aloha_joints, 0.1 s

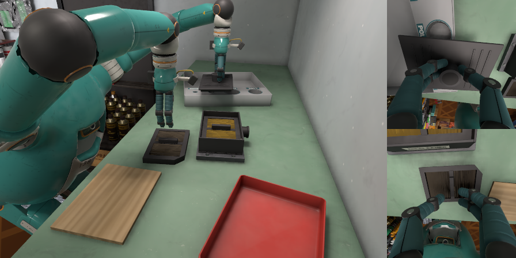R joints 159 56 -93 109 125 -85 167, 412 -33 93, 0 0 -100, 9 -100 0, 25, tips 0 -22 145, 12 20 146, -12 20 147. L joints 149 85 -92 91 -67 103 -46, 526 310 120, 1 0 -100, 9 -100 0, 24, tips 0 21 145, 12 -15 146, -12 -25 147. Torso joints 282. Base. Camera 587 -649 402, -14 87 -47, 99 17 1
[2.600, 1.482, -1.604, 1.589, -1.169, 1.801, -0.810, 0.19, 0.000, 0.021, 0.145, 0.012, -0.015, 0.146, -0.012, -0.025, 0.147, 2.772, 0.970, -1.615, 1.905, 2.187, -1.480, 2.920, 0.20, 0.000, -0.022, 0.145, 0.012, 0.020, 0.146, -0.012, 0.020, 0.147, 0.282, 0.000, 0.000, 0.000]

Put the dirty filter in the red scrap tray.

[2.602, 1.482, -1.603, 1.589, -1.169, 1.804, -0.809, 0.07, 0.000, 0.006, 0.140, 0.012, -0.015, 0.146, -0.012, -0.001, 0.137, 2.757, 0.974, -1.615, 1.930, 2.176, -1.464, 2.935, 0.20, 0.000, -0.021, 0.146, 0.012, 0.020, 0.146, -0.012, 0.020, 0.147, 0.282, 0.000, 0.000, 0.000]
